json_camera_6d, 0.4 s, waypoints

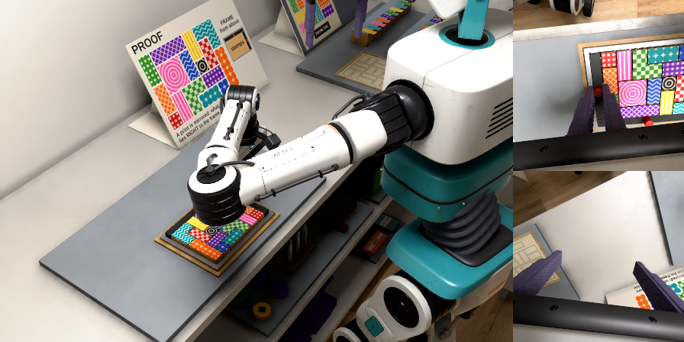R 199 -345 1569, -1 77 64, -92 24 -30, 128. L -29 57 1404, 0 77 63, -54 53 -65, 15. Base. Camera 992, 0 -77 -63
{"right": {"position": [0.199, -0.345, 1.569], "rotation": [0.381, 0.593, -0.709, -0.925, 0.237, -0.298], "gripper": 0.128}, "left": {"position": [-0.029, 0.057, 1.404], "rotation": [0.840, 0.340, -0.422, -0.542, 0.534, -0.649], "gripper": 0.015}, "base": [0.000, 0.000, 0.000]}

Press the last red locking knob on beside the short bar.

{"right": {"position": [0.199, -0.345, 1.569], "rotation": [0.381, 0.594, -0.709, -0.925, 0.237, -0.298], "gripper": 0.128}, "left": {"position": [-0.030, 0.057, 1.403], "rotation": [0.840, 0.341, -0.422, -0.542, 0.533, -0.649], "gripper": 0.026}, "base": [0.000, 0.000, 0.000]}
